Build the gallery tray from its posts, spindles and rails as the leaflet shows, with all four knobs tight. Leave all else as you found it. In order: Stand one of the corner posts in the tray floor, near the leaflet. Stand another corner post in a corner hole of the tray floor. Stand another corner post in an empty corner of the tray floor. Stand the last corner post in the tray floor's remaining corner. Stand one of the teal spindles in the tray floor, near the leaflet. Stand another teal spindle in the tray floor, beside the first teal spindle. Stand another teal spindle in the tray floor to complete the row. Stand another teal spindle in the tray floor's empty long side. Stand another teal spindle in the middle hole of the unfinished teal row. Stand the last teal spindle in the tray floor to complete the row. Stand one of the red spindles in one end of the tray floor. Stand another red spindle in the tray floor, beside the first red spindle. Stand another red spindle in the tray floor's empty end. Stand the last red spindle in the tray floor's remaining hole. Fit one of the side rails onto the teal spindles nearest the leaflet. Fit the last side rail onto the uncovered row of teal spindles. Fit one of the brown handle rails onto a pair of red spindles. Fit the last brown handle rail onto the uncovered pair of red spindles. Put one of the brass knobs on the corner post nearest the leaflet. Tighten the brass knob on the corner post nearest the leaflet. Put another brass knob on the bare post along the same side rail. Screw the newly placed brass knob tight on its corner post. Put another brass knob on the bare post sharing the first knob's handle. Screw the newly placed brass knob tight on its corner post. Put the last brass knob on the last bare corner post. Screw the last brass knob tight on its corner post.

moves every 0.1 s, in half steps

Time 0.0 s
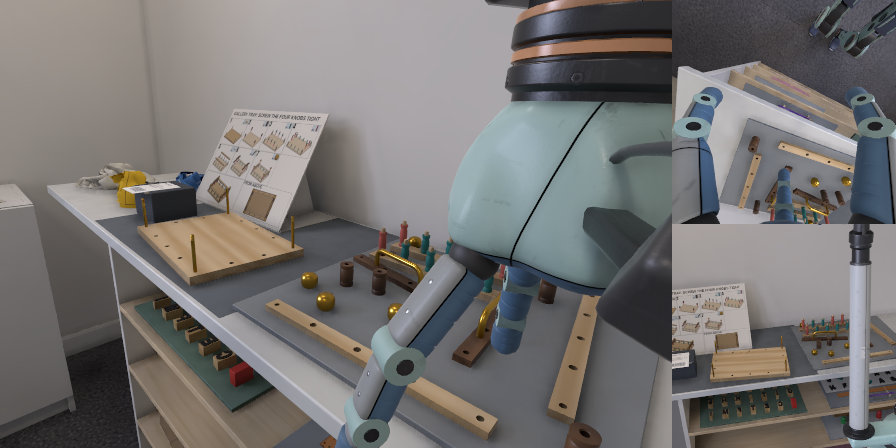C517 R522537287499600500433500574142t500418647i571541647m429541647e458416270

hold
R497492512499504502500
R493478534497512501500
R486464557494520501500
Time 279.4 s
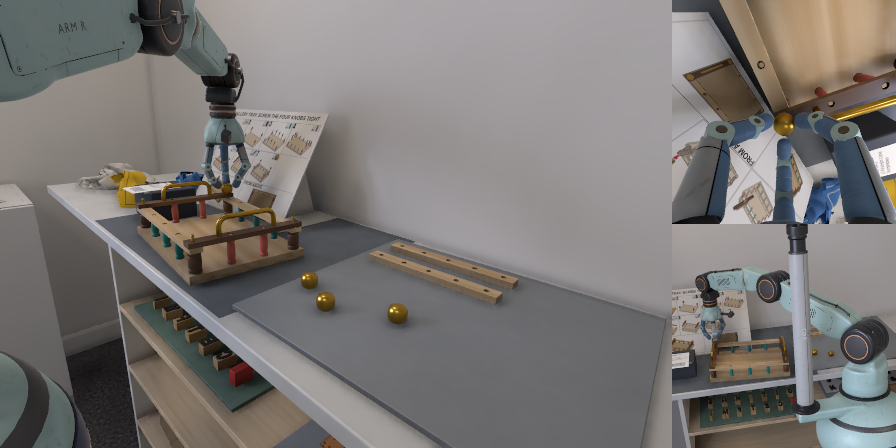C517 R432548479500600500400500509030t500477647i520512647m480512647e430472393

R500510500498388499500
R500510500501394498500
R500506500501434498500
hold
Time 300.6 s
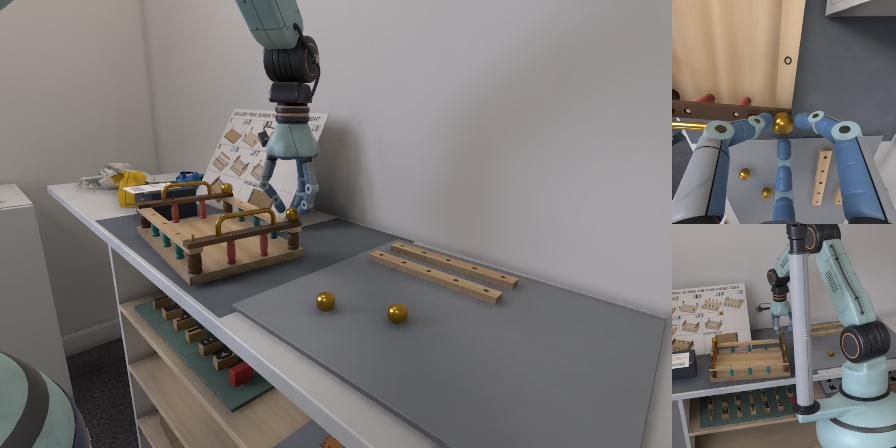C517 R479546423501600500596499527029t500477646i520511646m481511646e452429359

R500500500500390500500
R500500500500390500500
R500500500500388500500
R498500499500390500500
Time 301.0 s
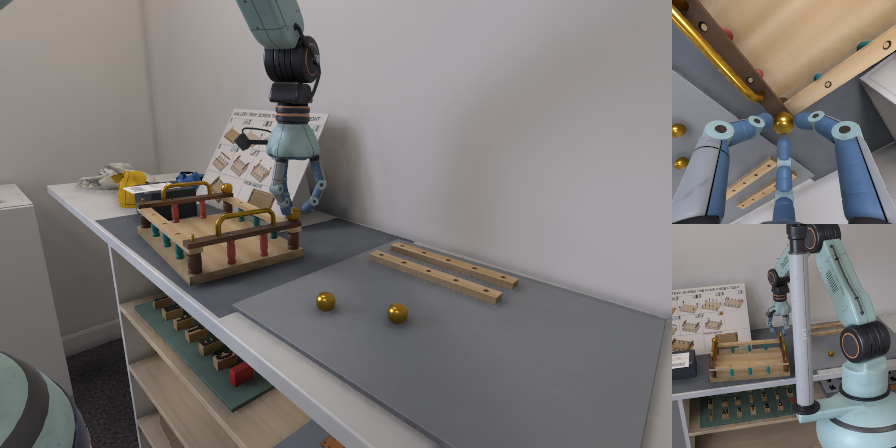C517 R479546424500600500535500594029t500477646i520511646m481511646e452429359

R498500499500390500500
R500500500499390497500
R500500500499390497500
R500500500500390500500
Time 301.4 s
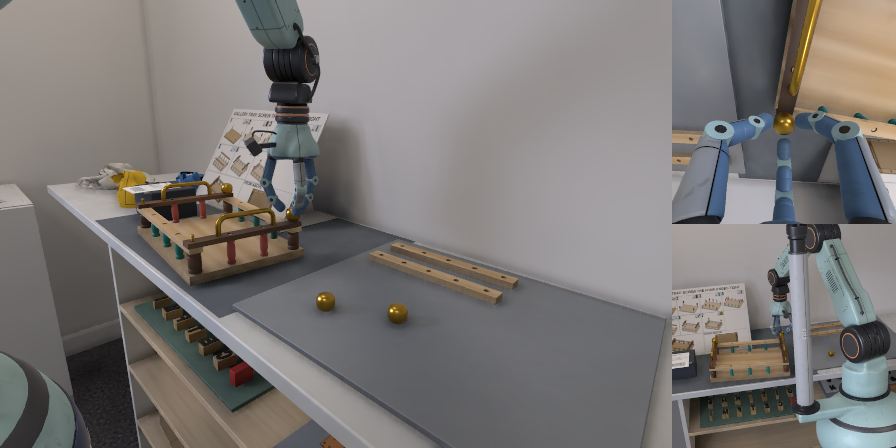C517 R479546423500600501454500589029t500477646i520511646m481511646e452429359

R500500500500390500500
R500500500498390499500
R500500500498388499500
R500500500500390500500
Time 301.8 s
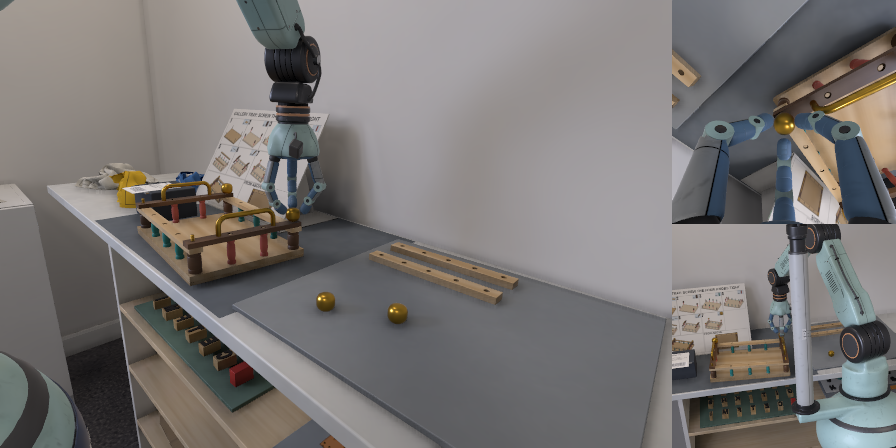C517 R479546423499600500403499525029t500477646i520511646m481511646e452429359

R500500500501390498500
R500504500501390498500
R498508499498390499500
R500510500498388499500
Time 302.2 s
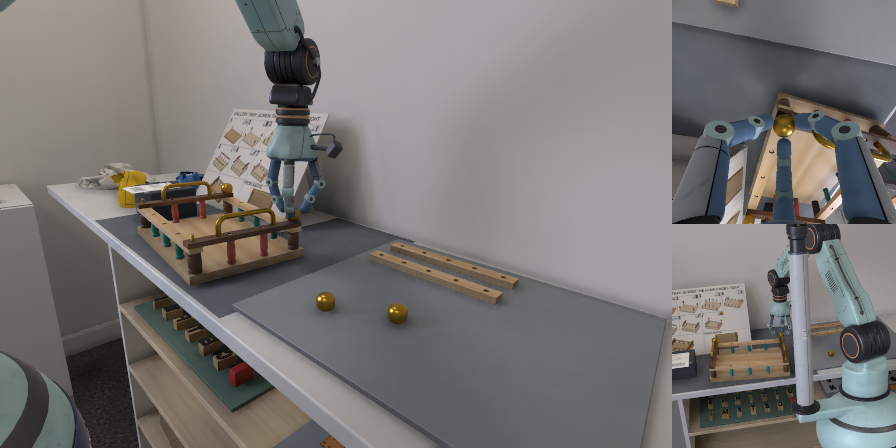C517 R479547423500600499417499445029t500477646i520511646m481511646e453430359

R500510500500396500500
R500506500500436500500
hold
R500500500
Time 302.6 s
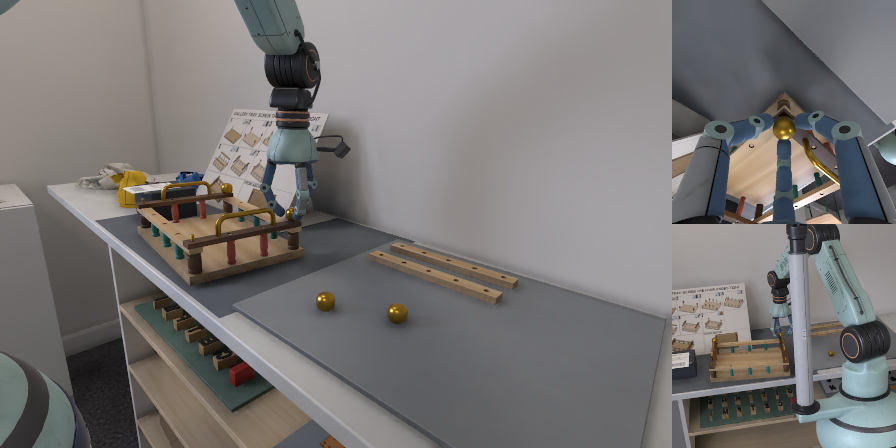C517 R479548423500600499444499417029t500477646i520511646m481511646e453431360

hold
Rt500504500i497498500m503498500
hold
Rt500504500i497498500m503498500
Rt500499500i496498500m499500500
Rt500502499i498499499m503498499
Rt500505498i494497497m507496497
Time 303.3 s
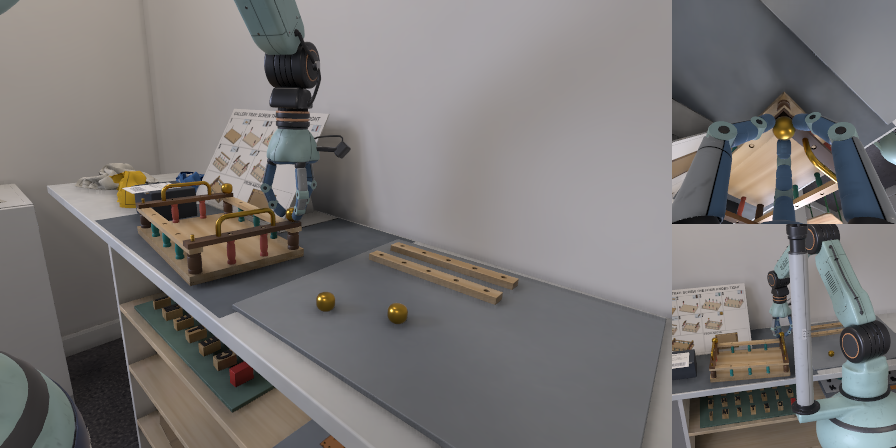C517 R479548423500600499444499417025t500480646i517510647m482510646e453430360

R500500500500506500500t500507497i493496496m508495496
R500500500500546500500t500506498m507496497
R500500500500588500500
R500500500502606501500i492497497m507495497
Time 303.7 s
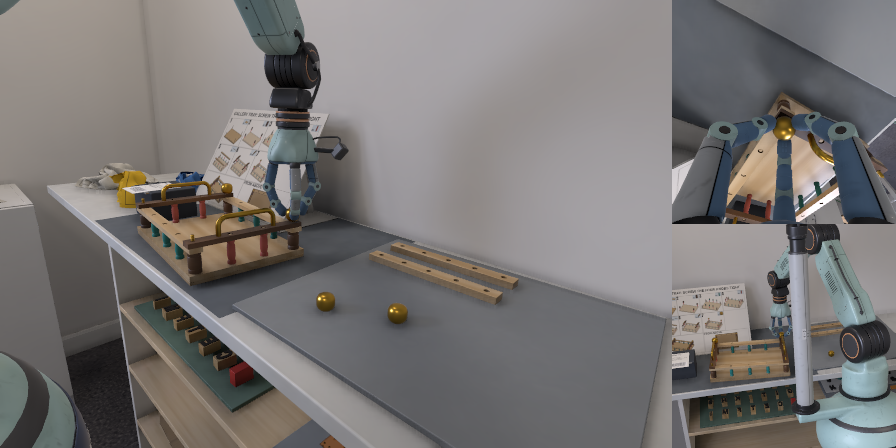C517 R479548423500600499419499441022t500481646i517509646m484510646e453430360

R500500500502610501500t500506497i491496496m508494496
R500500500500612500500t500507497i490496496m509494496
R500500500500610500500i490495495m509493495
R500500500499610502500
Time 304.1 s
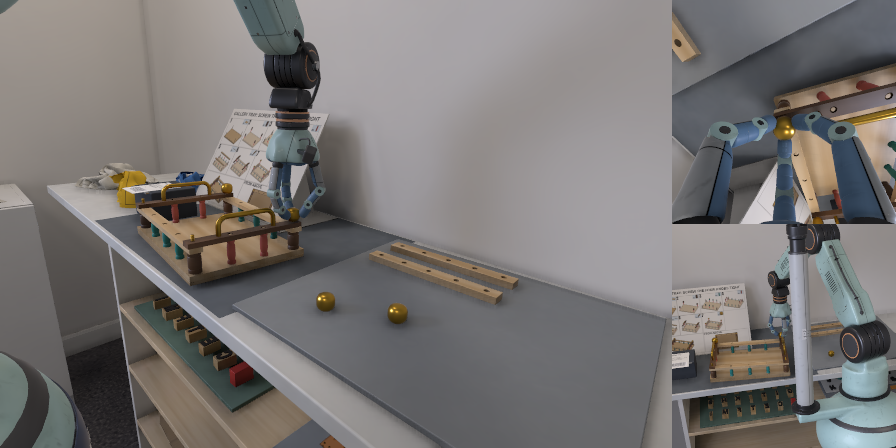C517 R479548423500600500401500510022t500481646i517509646m484510646e453430360

R500500500501610503500i489496495
R500500500500612500500
R500500500500610500500
R500500500502610501500
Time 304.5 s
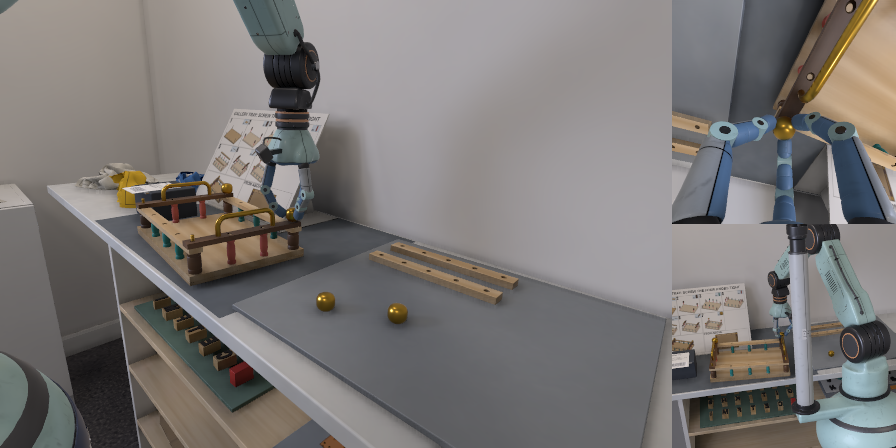C517 R479548423500600500449500586022t500481646i517509646m484510646e453430360

R500500500502612501500
R500500500499612502500
R500500500499610502500
R500500500502610501500
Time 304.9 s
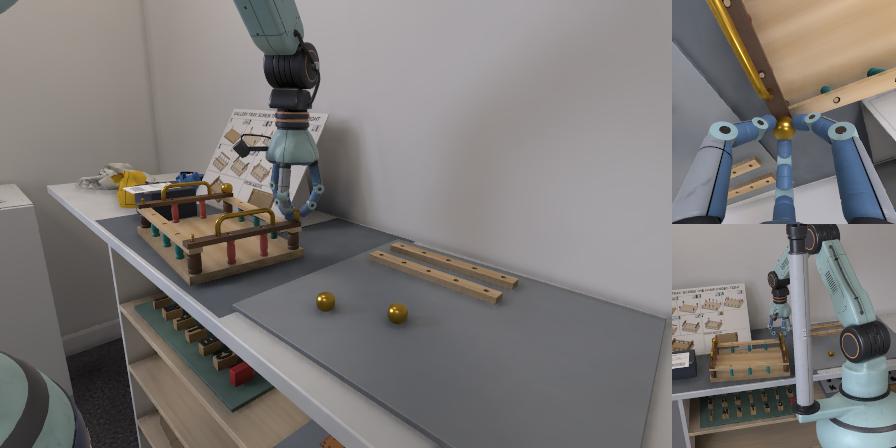C517 R479549423500600500530500595022t500481646i517509646m484510646e453430360

R500500500502612501500
R500500500500612500500
R500500500500610500500
R500500500502610501500
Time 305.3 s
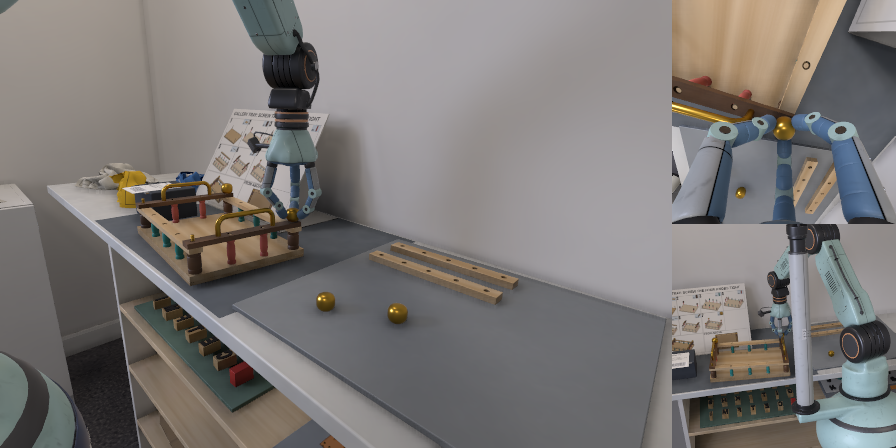C517 R479549423501600500591500541022t500481646i517509646m484510646e453430360

R500500500502610501500
R500500500500610500500
R500500500500610500500
R500500500502612501500
